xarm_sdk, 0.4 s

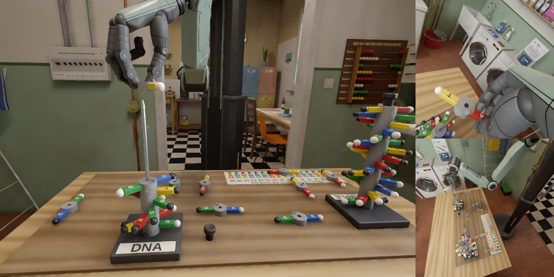R 543 383 345, 5 -1 -100, 98 -20 5, 10, tips 19 41 148, 31 70 150, 8 70 150, -14 51 68. Base. Camera 742 772 342, -68 -69 -26, -72 70 1
arm.set_servo_cartesian([543.4, 383.1, 345.2, 177.2, -0.3, 78.4])
arm.set_gripper_position(74)
arm.move_thumb(19.2, 40.7, 148.4)
arm.move_index(30.9, 69.6, 149.7)
arm.move_middle(8.2, 70.1, 149.7)
arm.move_ring(-13.5, 51.3, 67.6)
base.move(0.0, 0.0, 0.0)

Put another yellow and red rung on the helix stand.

arm.set_servo_cartesian([551.2, 377.5, 342.6, 177.1, 0.2, 75.4])
arm.set_gripper_position(0)
arm.move_thumb(20.3, 49.7, 146.4)
arm.move_index(30.3, 66.4, 148.8)
arm.move_middle(7.9, 66.6, 148.4)
arm.move_ring(-13.5, 50.6, 67.5)
